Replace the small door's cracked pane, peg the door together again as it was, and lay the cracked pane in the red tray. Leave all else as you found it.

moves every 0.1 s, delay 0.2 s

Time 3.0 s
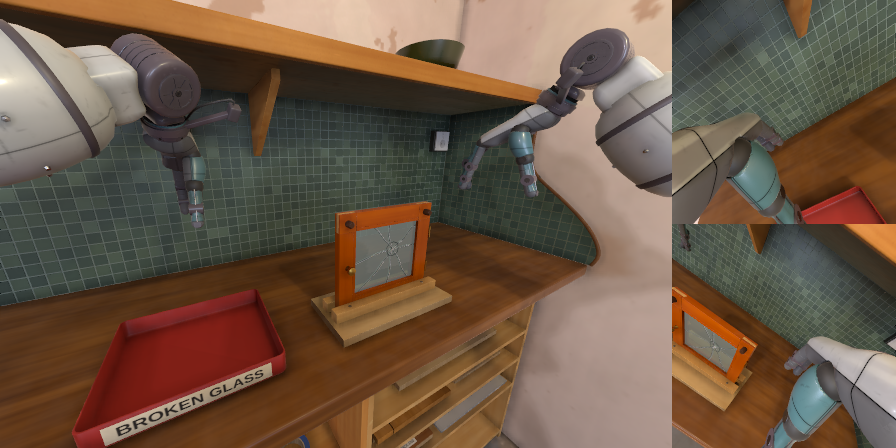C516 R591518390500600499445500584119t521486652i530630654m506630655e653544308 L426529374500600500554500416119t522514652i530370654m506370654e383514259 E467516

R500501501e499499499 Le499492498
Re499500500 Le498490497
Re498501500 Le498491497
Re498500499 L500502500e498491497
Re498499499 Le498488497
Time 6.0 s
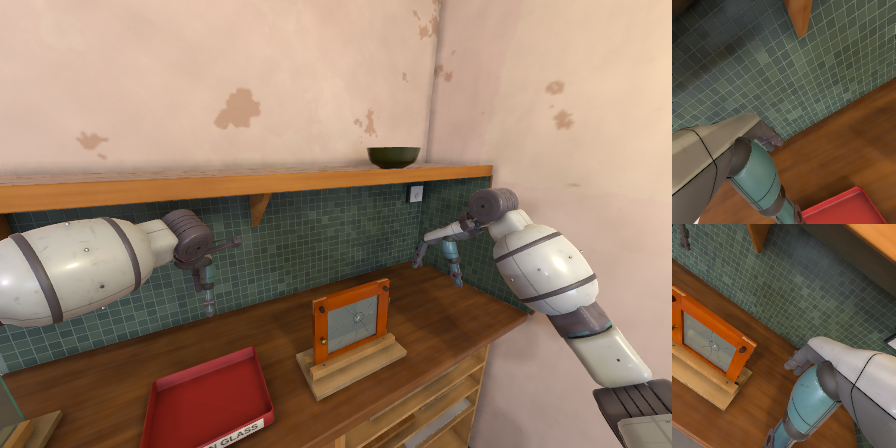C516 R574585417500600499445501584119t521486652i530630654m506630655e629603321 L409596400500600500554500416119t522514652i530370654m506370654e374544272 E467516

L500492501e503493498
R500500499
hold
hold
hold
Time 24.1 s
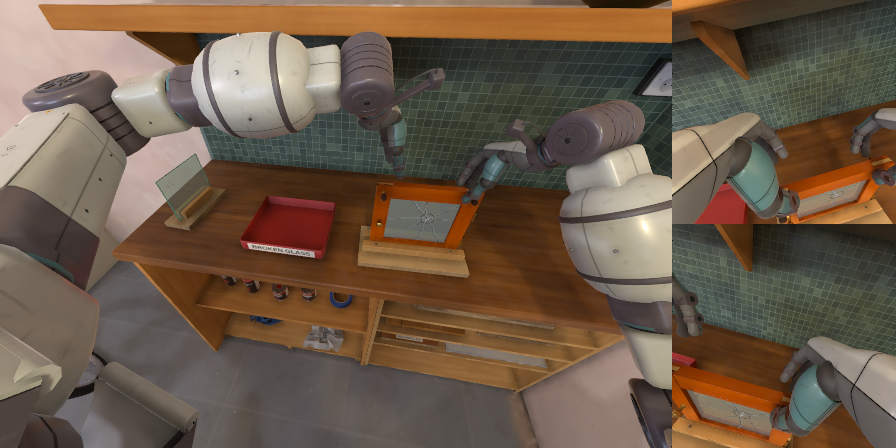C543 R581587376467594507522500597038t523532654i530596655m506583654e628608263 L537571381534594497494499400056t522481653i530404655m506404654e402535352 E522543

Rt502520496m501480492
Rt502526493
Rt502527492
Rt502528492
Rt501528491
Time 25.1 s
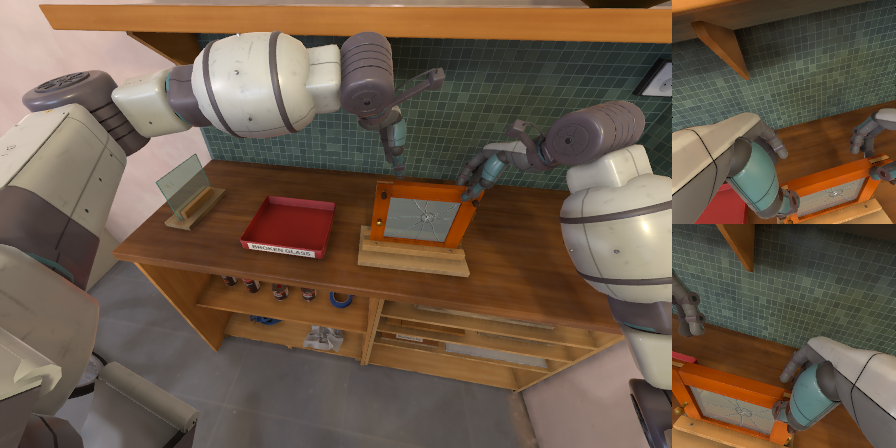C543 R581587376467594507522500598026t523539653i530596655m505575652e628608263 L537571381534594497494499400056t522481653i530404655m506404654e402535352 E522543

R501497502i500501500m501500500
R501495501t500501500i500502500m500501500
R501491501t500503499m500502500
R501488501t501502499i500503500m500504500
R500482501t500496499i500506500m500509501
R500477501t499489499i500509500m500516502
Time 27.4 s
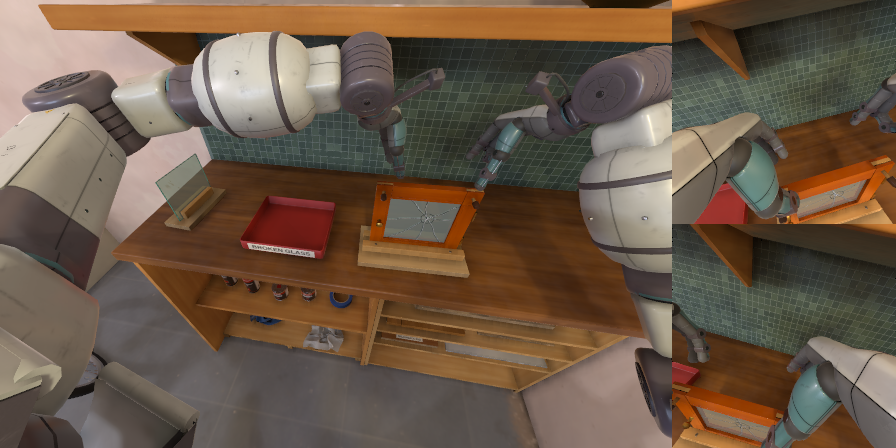C543 R581571376467594507522500597081t521490653i522627654m508556605e629599271 L537571381534594497494499400056t522481653i530404655m506404654e402535352 E522543

hold
R501500500500501500500t500507501i500497501 L502500500500500499500t500501500i500499500m500499500
R502500499499502501500t500511501i500493501 L506501499500500498500
R503500497497504502500t500512501i500491501 L512502497500501497500
R505500496496506504500t500511500i500490500 L519503496500501496500
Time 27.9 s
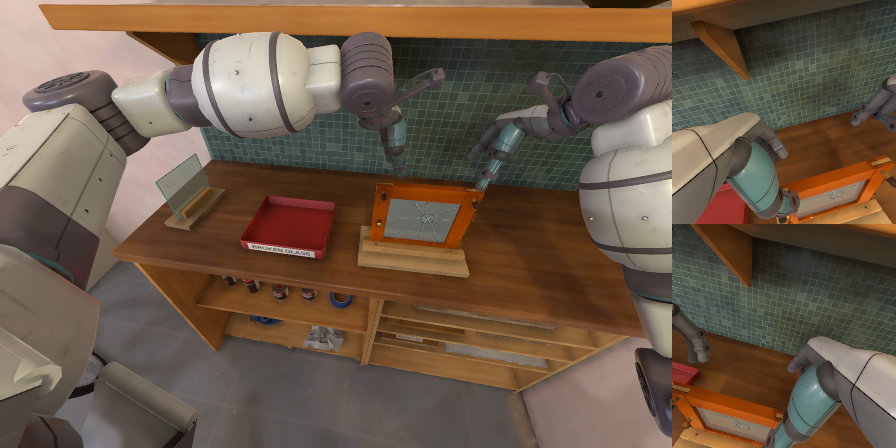C543 R582571376467594507523500597081t521489652i522626654m508554593e629599271 L538571381534594497494499400057t522481653i530404655m506403654e402535352 E522543

R508501495494509505500t500511500i500491500e504496499 L527504495500502494500
R510502494492511506500t500511500i500490500e511488496 L534505493499502492500
R512501492491512507500t500509497i499490497e517483494 L539506492499503490500
R513500491490513507500t501510491i500490492e518481492 L540506491500503490500e522512507
R513502491490513507500t502510484i501491487e517481492 L536506492500502491500e521511506
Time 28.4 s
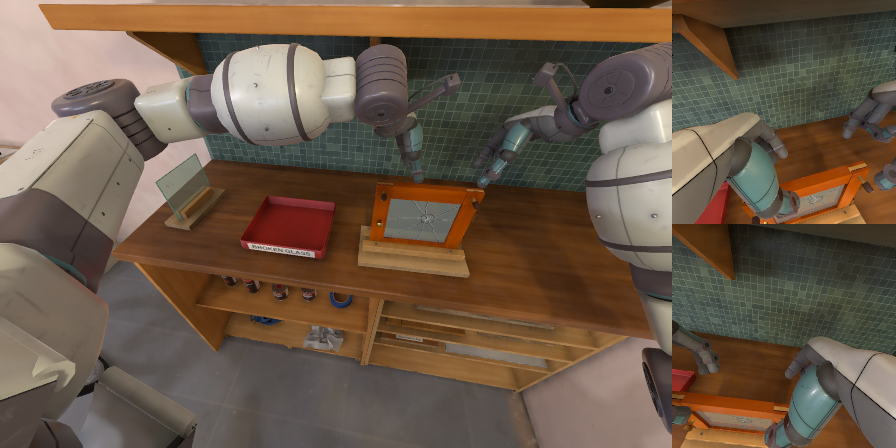C543 R584571374461592503535512593054t521508653i522610655m508554593e631597270 L550572379543590495491499400058t521481653i530403655m506403654e409539355 E522543

R513498491490514507500t502508484i503492484e517480491 L530503494500502492500
R512501491490514508500t501507489i502492489e516482490 L521504495499502494500
R511502491490513508500t500508495i502491494e515482490 L514503496500501496500
R512501491490513507500t500505499i501496499e515481490 L508500499
R513501491490513507500t500501500i500497500e515481490 L503500500500500499500
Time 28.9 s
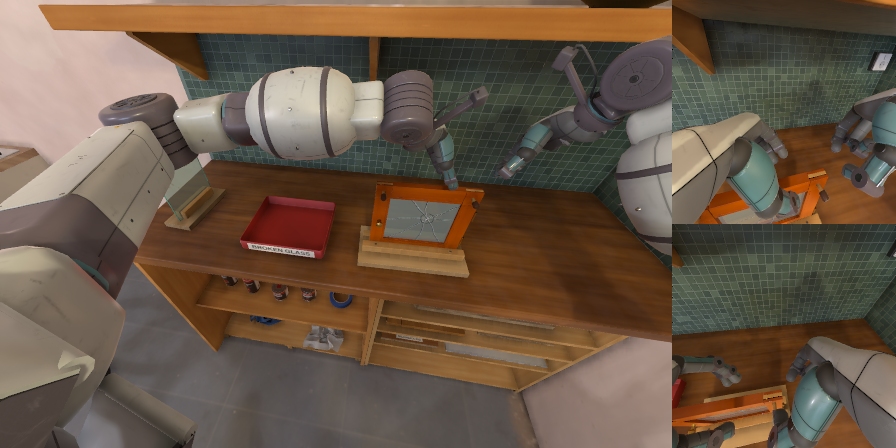C543 R590571369449586498554534577030t524523635i524592636m508554593e640587265 L568575375555583492487500401058t521481653i530403655m506403654e419544358 E522543

R512502491490513507500i500497500e514483490
R511501491490514507500t500501500e513483490 L500500500
R508503493490514507500t500503500i500499500e511484490
R505507495490513508500t501505499i501496499m500500498e509486491
R501511497490513508500t500501500i500499500m500500499e507488493
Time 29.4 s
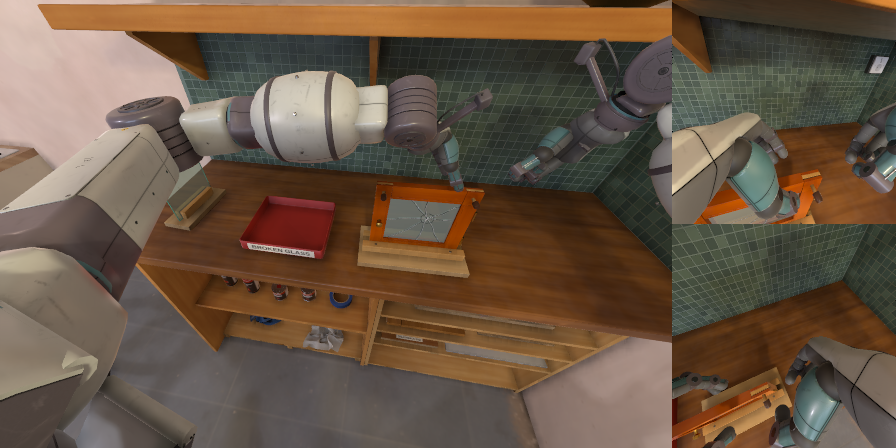C543 R596572364437578497564554554022t524528634i525585635m508554593e648577259 L570575375557582492487500401058t521481653i530403655m506403654e420545358 E522543

R497513499490513507500t500500499i500499500e506489496
R494516501490513507500t500501500i500501500m500500501e504491497
R492518502490514507500t500501500i500501500e503493498
R490517502491514507500e503492499
R490519502491513507500e503493499
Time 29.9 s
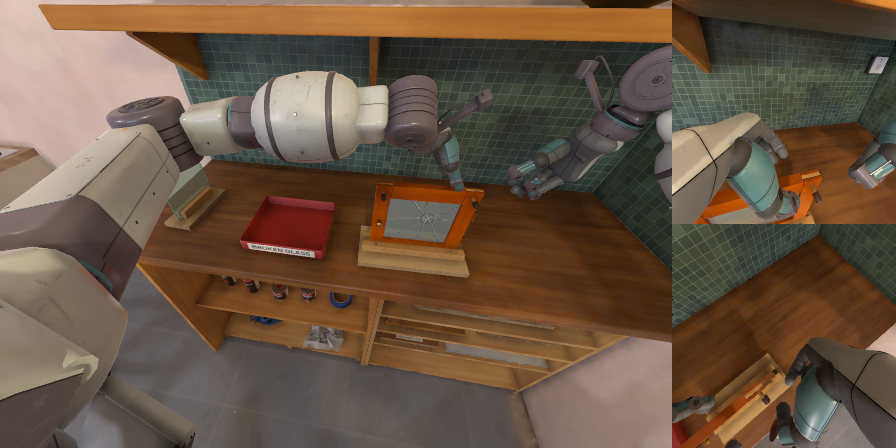C543 R596578363427568501566571525018t524531633i526584635m508554592e651571257 L570575375557582492487500401058t521481653i530403655m506403654e420545358 E522543

R492517502492511507500e501496500
R494512502493509506500e499500501
R495510501495507504500
R496508500496505502500
R497503500498503501500
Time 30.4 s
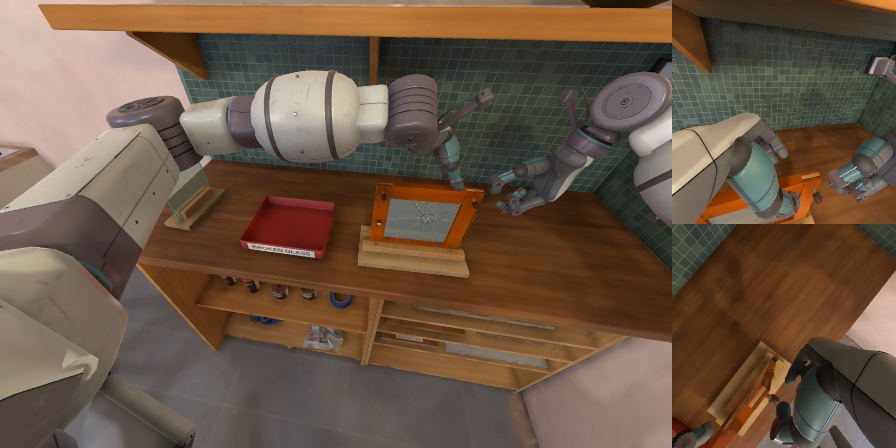C543 R591586364420559508559581499017t524532633i526584635m508554593e652568256 L570575375557582493487500401058t521481653i530403655m506403654e420545358 E522543

hold
hold
hold
hold
R500501501 L500504501t500496500i500504500m500503500
R499502501 L501509501t500495500i500505500m500505500
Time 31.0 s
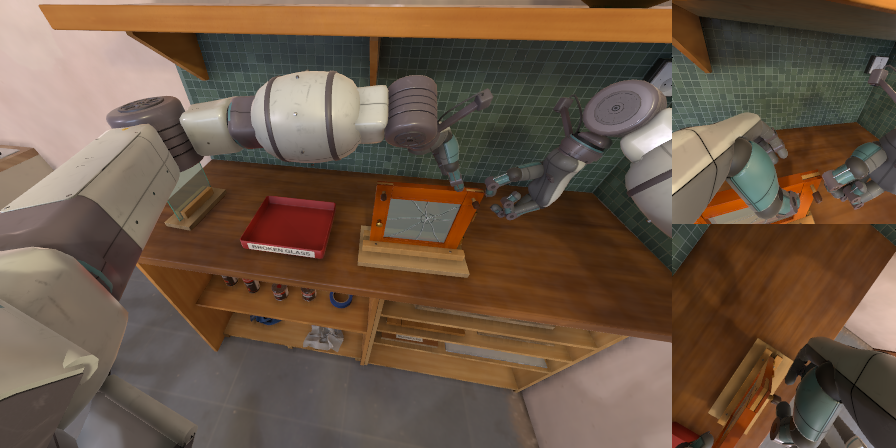C543 R589588364419558510557582493017t524532633i526584635m508554593e652570257 L570575375557582492487500401058t521481653i530403655m506403654e420545358 E522543

R497503501 L502515501t500495500i500505500m500505500
R495503501 L504519502499500499500t500496500i500505500m500505500
R495504501 L507520501t500496500i500505500m500505500
R495504501 L509519500t500496500i500505500m500505500
R496504500 L509516499t500496500i500505500m500505500
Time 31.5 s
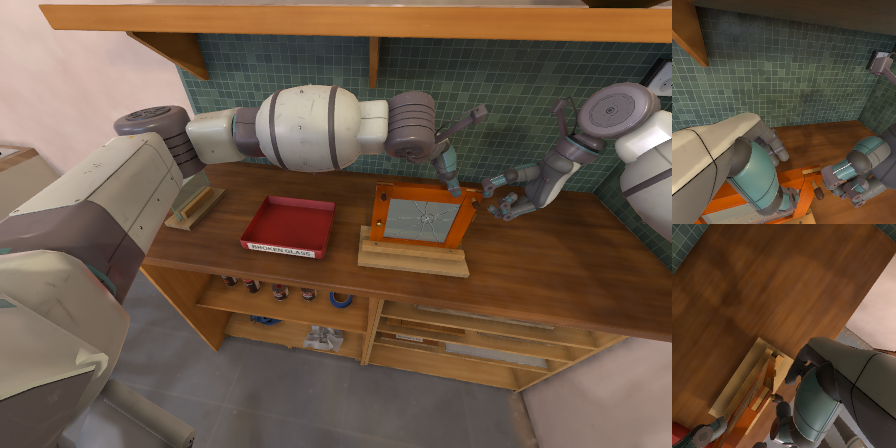C543 R588589365419558510557582493017t524532633i526584635m508554593e651570257 L571582376557582492487499401045t522476653i530410655m506409654e421549358 E522543

R496504500 L508512499t500495500i500505500m500505500e507503501
R496503500 L505507498t500495500i500505500m500505500
R496502500 L502503499t500495500i500506500m500505500
R496503500 L500502500t499495500i500506500m500505500
R495503501 Lt499495500i500506500m500505500
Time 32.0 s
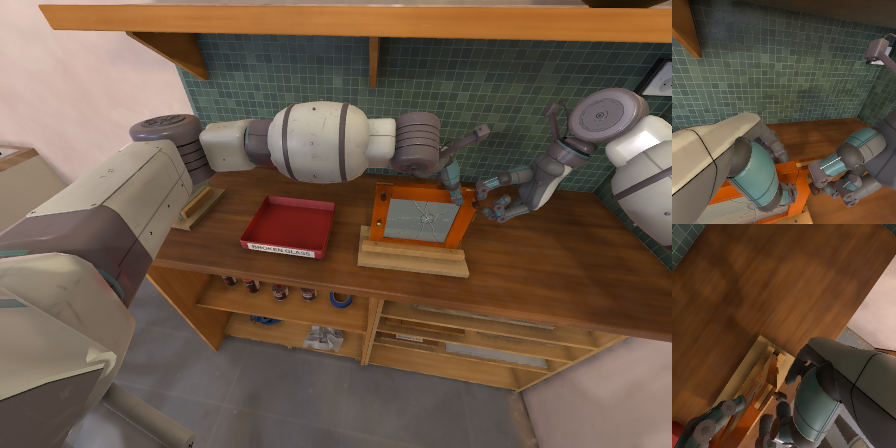C543 R585591365419558510557582493017t524532633i526584635m508554593e650571258 L575588375557582492487499401030t522469654i529418655m506418654e424552359 E522543

R496503501 Lt500495500i500501500m500505500
R497503501 Lt500495500m499500500
R498502500 Lt500494500m500499500
R498501500 Lt500494500
Lt501492497i500507498m500504498
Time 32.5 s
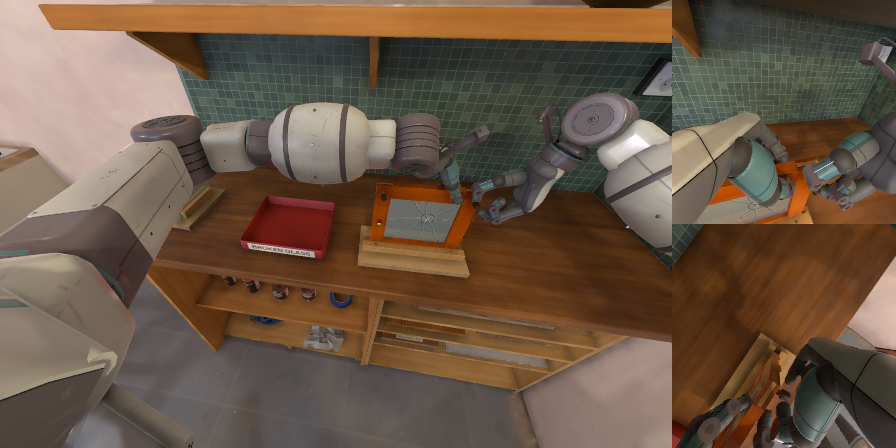C543 R583593365419558510557582493017t524532633i526584635m508554593e650572258 L575588375557581492487499401019t521461654i529422655m506422655e425553358 E522543

Lt503474490i500520493m500511496
L500502501t506458479i500531487m501517493
L500503500t507453475i499533485m501518492
L500505500t506452474
L501506500
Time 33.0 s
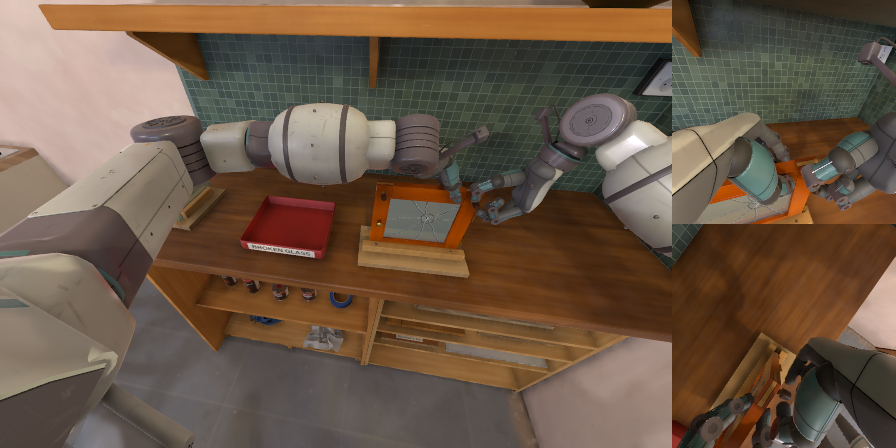C543 R583593365419558510557582493017t524532633i526584635m508554593e650573259 L575589375557581492487499401013t523458653i535425654m506424654e425553358 E522543

L500507500i496533484
L500508501m501518492
hold
hold
hold
hold
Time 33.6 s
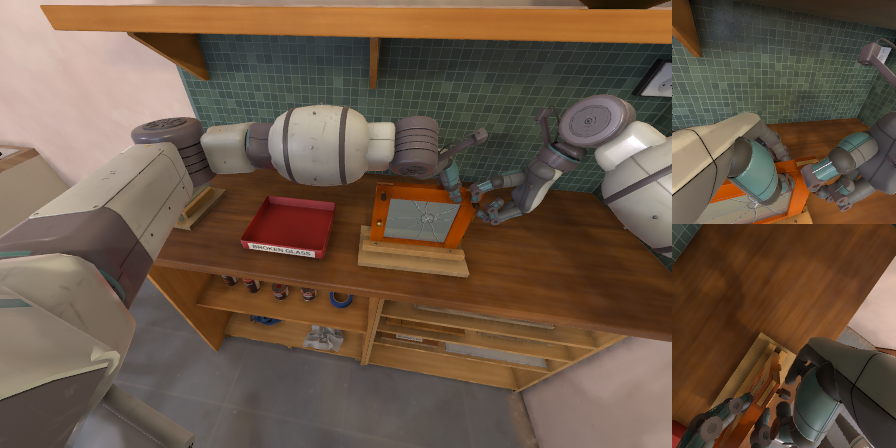C543 R583593366419558510557582493017t524532633i526584635m508554593e650573259 L575589376558581492487500401013t522457653i532424654m506423654e425554359 E522543

R501498502
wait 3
Rt500503500i500497500
Rt500505500i500495500
hold
Ri501495500 Lt507454475i497534484
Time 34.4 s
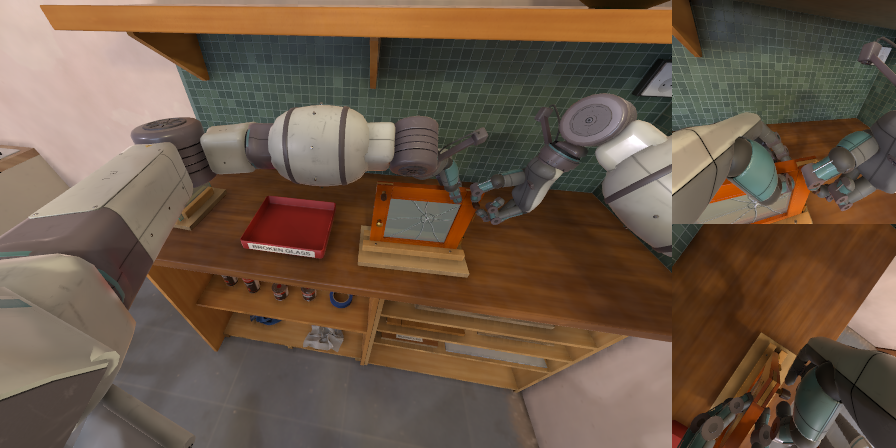C543 R583593366419558510557582493015t524533633i526583635m508554593e650573259 L575589375558581492487500401013t522457653i532424654m506423654e425554359 E522543

Ri501495500
Rt500501500i501495500
Rt500502500i500495500
Rt500503500i500495500
Rt500504500i500495500
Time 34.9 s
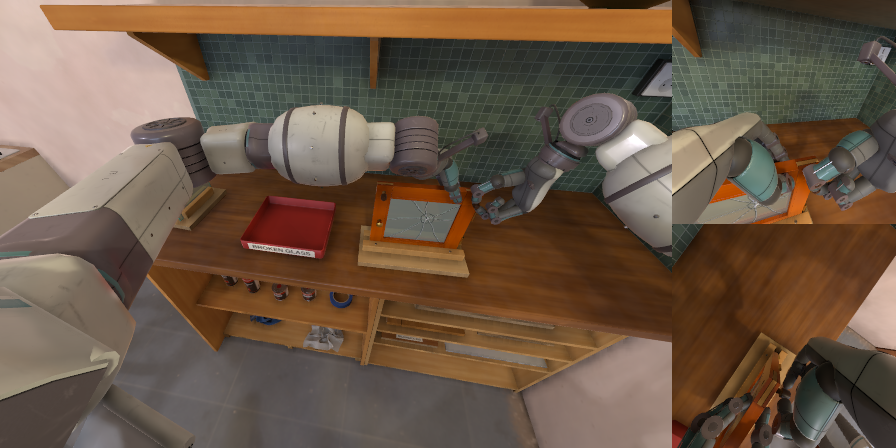C543 R583593366419558510557582493007t524537633i527575635m508554593e650573259 L575589375558581492486500401013t523457652i529424654m506423654e425554359 E522543

Rt500504500i500501500
Rt500504500i500501500
Rt500504498i501494497
Rt502515492i504482491m500500497
Rt504524485i506474483m500499496
Rt504527484i506473481m500500496
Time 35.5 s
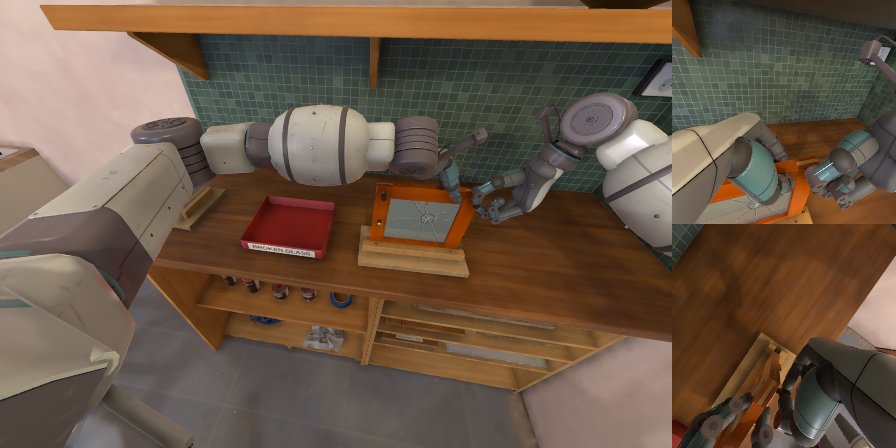C543 R583593366419558510557582493000t524543633i527572635m508554593e650573259 L575589375558581492486500401013t523457652i529424654m506423654e425554359 E522543

Rt504528483i506472480m500500496
R500501499499500500500i507471479m500500496 L501508502499500501500
R500501498m500500496
R500501496m500500496 L501508503
R499501494
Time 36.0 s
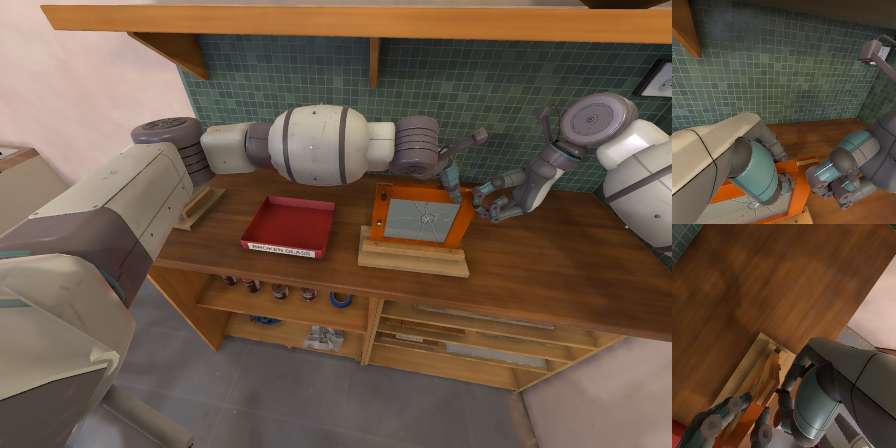C543 R583592365419558510557582493000t525543633i527570636m508554585e650572259 L575589375558581492486500401013t523457652i529424654m506424654e425554359 E522543

R499501494m501500496
R500501494
R500501493
R499501491m500501498 L501507502
R499502490 L501506502
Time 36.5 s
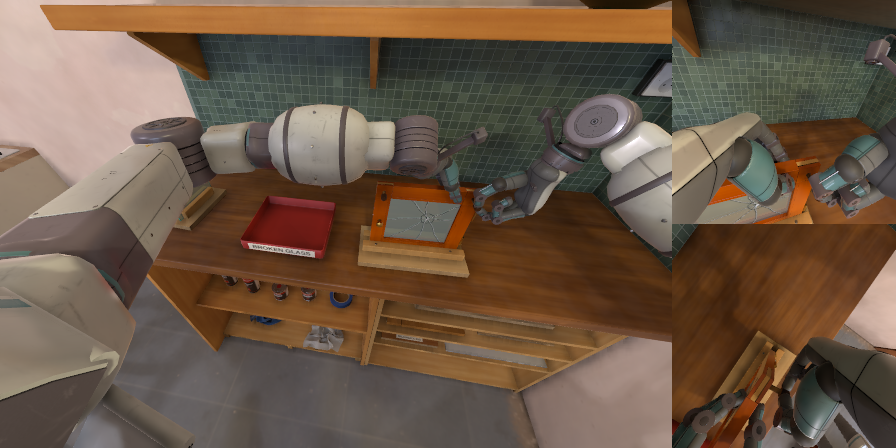C543 R583592363419558510557582493000t525543633i527570636m509554580e651573257 L575589376558581492486500401013t523458653i529425654m506424654e425554359 E522543

R499502489 L501504501t505453475i500533484
R499501488 L500502501
R499500490 L500501500
R499501493 L500499500
R498501495 L500499499
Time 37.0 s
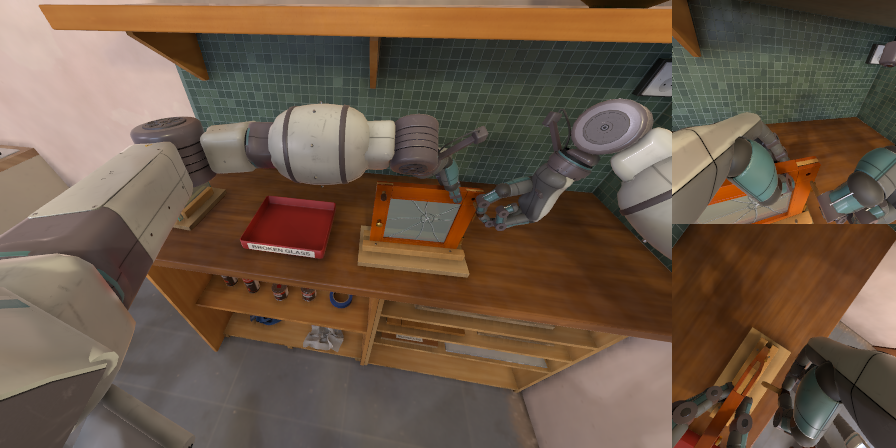C543 R582592357419558510557582493000t525543633i527570636m509555579e652573253 L575589375557582492486499401013t522457652i530424654m506424654e424553359 E522543

R499501497
hold
L500499500
hold
hold
hold
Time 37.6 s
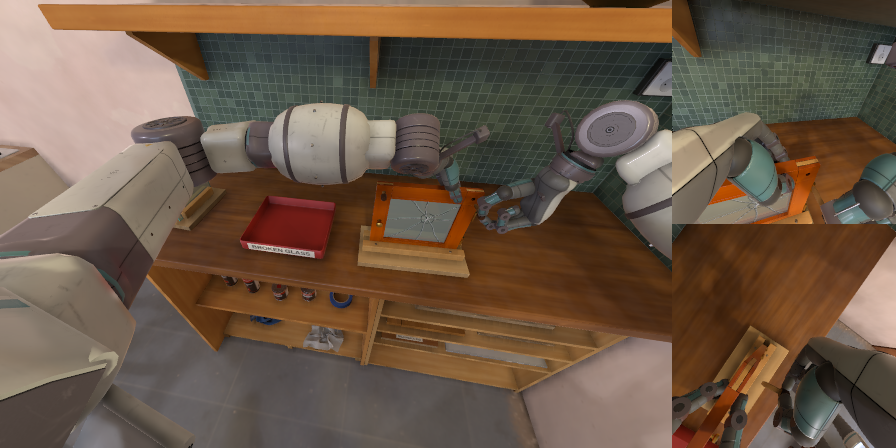C543 R582592355419558510557582493000t525543633i527570636m509555579e653573251 L575589375557582492486499401013t522457652i529424654m506424654e425553358 E522543

hold
R500503498
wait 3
R501502499500499499500t502524486i506474481m500501499 L499499500t502475491i500517494m500509497
R504503499501497498500t501521489i505477484 L499498500t500499500i500501500m500501500
R509504498502495496500t501517491i505480486m500501499 L499496500t500501500i500499500m500499500
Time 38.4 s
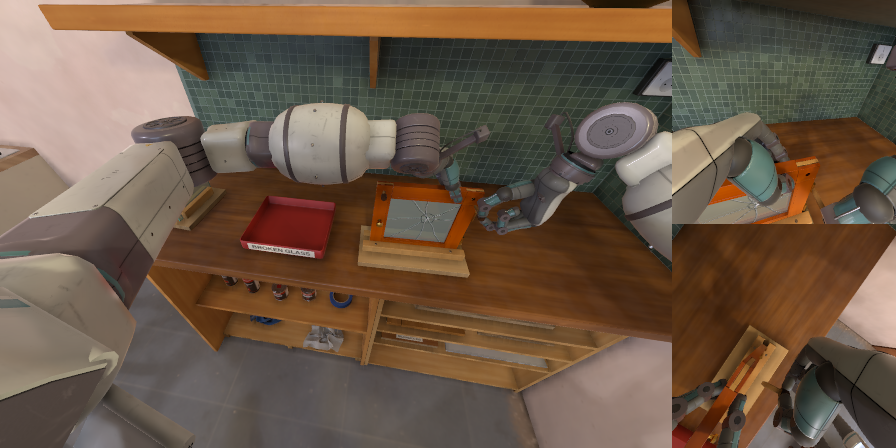C543 R582593354419558509557582493000t525543633i527570636m509555579e653574250 L575588375557582492486499401013t522457652i529424654m506424654e425553358 E522543

R513505497503494494500t500513493i503484489 L499494499
R517506497503492491500t500509496i503487492 L497491499t500499499i500499499m500499499
R521508496504490490500t500508496i502488492 L495489500t500500499
R523508496504488489500t501508497i499490494m500499501 L493484501t500504500i500496500m500496500e493488500
R523510496504488488500t502507497 L490480501t500510500i500492500m500491500e490486499
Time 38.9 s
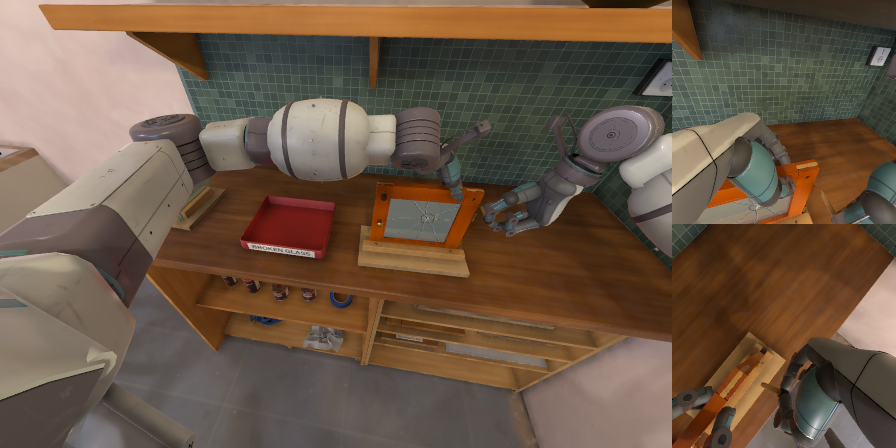C543 R588595353424565504565576502000t524543633i530570636m509557577e655572249 L575586375557582492486499401018t522460653i530422655m506421655e424552359 E522543

R521512498505488487500i500491495 L483479501t500512500i500489500m500488500e484487497
R519514500506488487500t501507497 L476483502t500508500i500493500m500493500e477490495
R516518501505488488500 L467487502i500498500m500499500e468493492
R514519503505488488500i502492495 L459489502e460494488
R511523505505488487500 L455490502e456495484
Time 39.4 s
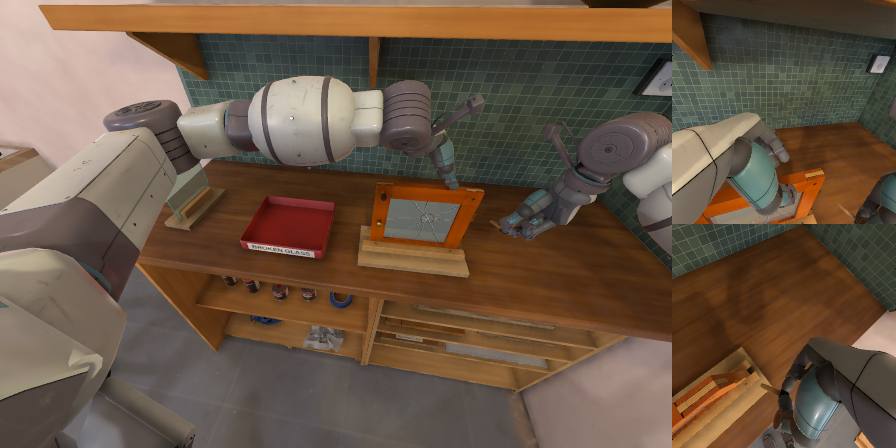C543 R600602352440580495577560524001t524542634i527570636m509556578e657569244 L567576376557582492486499401040t522471653i530411654m506410654e417546357 E522543

R510524506505489487500 L454491502e455495481
R509525506505489488500t500506497 L456492501e457495480
R510526505505488488500 L460493502e462496481
R510527505505488488500 L471495501e472497485
R511527506505488488500 L482497501
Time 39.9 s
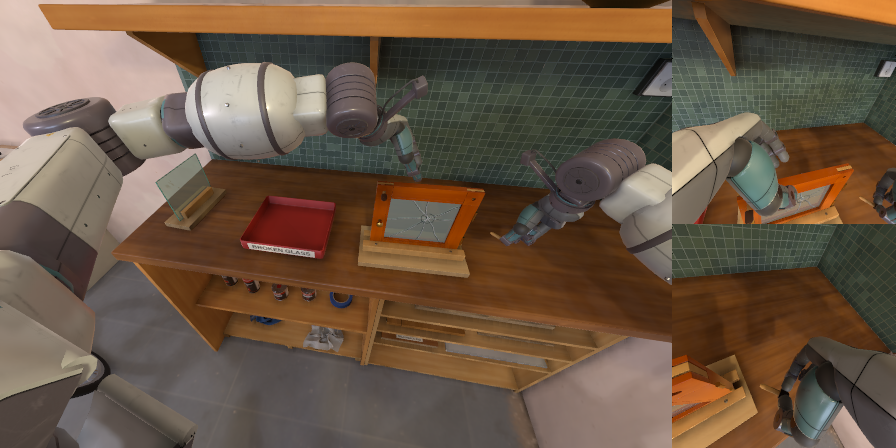C543 R608614354460591492580539546001t524542633i528570636m509556578e658571242 L544571376557582492487500401040t521472653i530412654m506412654e394543348 E522543

R511526506506488488500 L492498501
R510527505506488488500e501504492
R509527505505489488500 L501501500
R509525505505490489500
R507524503504491491500
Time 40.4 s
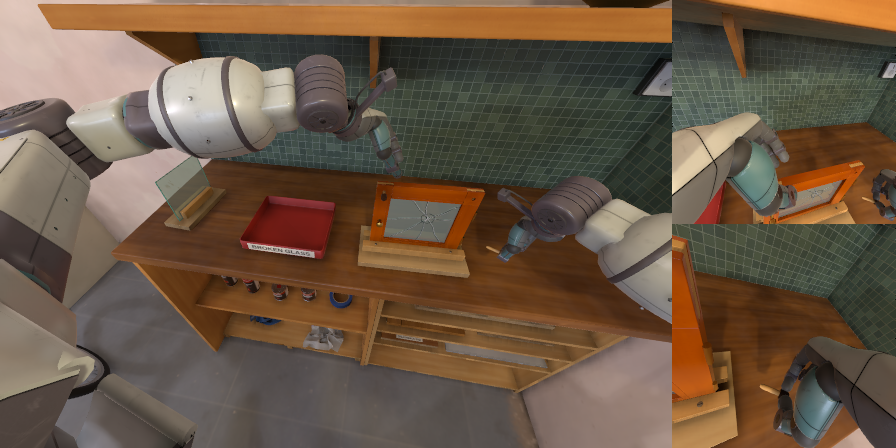C543 R614629357484598494573516567001t524541633i528570635m509556578e658574239 L535569377557582492486499401040t521472653i530412654m506412654e385542343 E522543

R505521503504493493500
R504518502503495496500
R503517501501497497500
R502514500
R500513500
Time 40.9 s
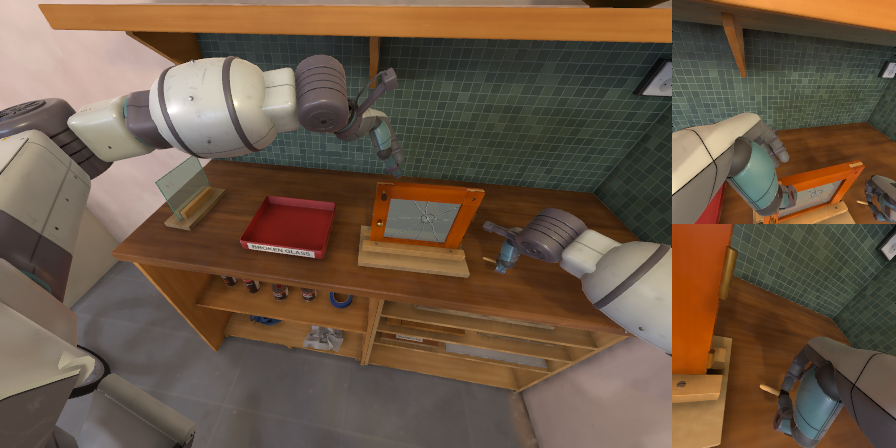C543 R618641360499600499563501578001t524541633i528570635m509556578e657577236 L535569377557582492486499401040t521472653i530412654m506412654e386542343 E522543

R499511500e500501500
R499508500
R500505500
R500504500
hold
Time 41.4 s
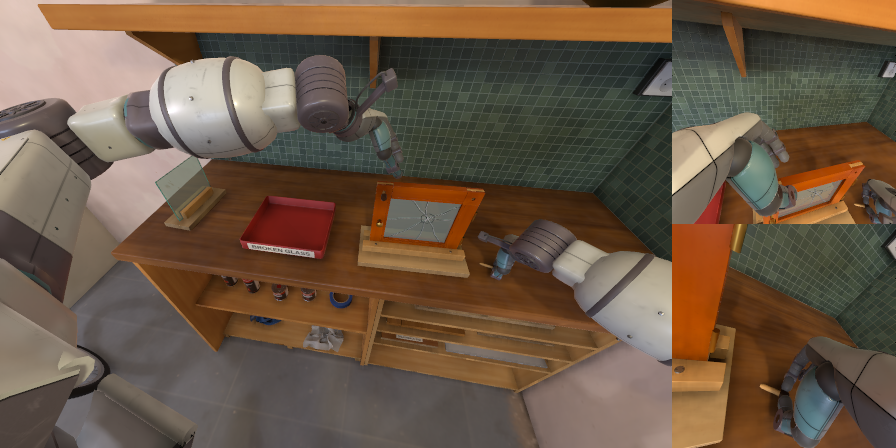C543 R618647360500600500562500578001t524541633i528570635m509556578e657579236 L535569377557582492486499401040t521472653i530412654m506412654e386542343 E522543

hold
hold
Rt501503499i500496498
Rt501500500i500499500
Rt500499500i500501500
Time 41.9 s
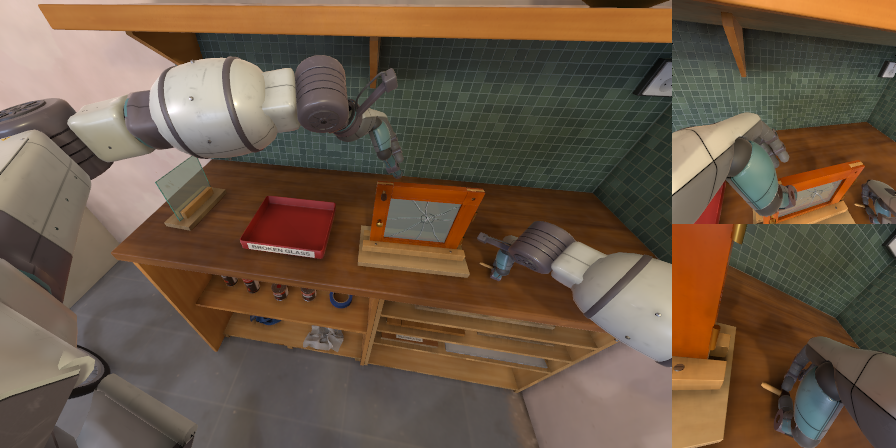C543 R618648360500600500562500578001t524541633i528570635m509556578e657579236 L535569377557582492486499401040t521472653i530412654m506412654e386542343 E522543

hold
Rt500499500i500502500
Rt500499500
Rt500495500i500506500m500500501
Rt500491501i499511500m500499507
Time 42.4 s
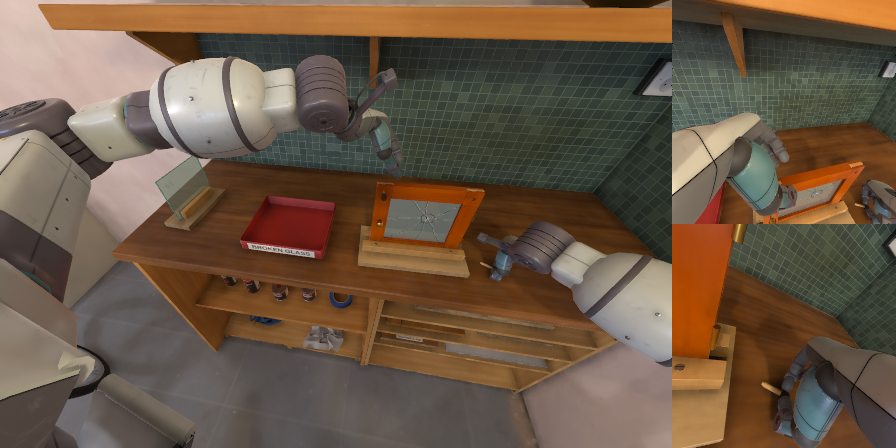C543 R618648360500600500562500578003t524540633i528571635m509556578e657579236 L535569377557582492486499401040t521472653i530412654m506412654e386542343 E522543

Rt500493500m500498509
Rt500497500i498505500m499498509
Rt501501500m499500507
Rm500501505
R500499500t500501500m500501503
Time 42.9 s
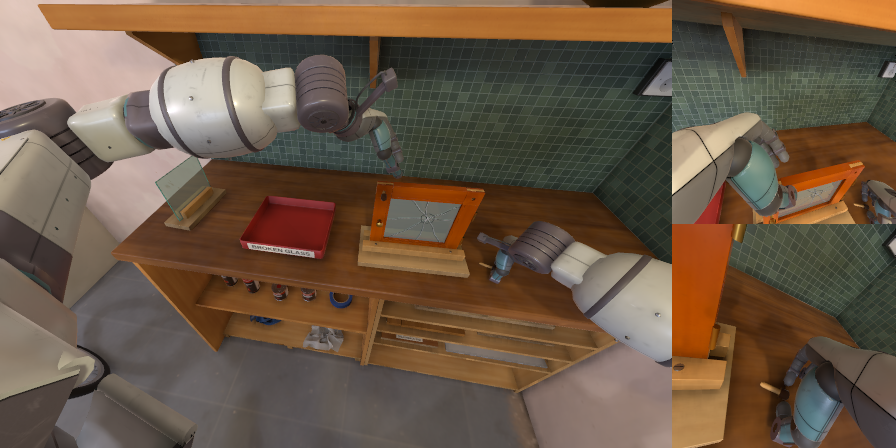C543 R618648360500600500562500578016t524532633i526582636m509553587e657579236 L535569377557582492486499401040t521472653i530412654m506412654e386542343 E522543

R500496500
R500492500
R500487500
R500483500
R500479500
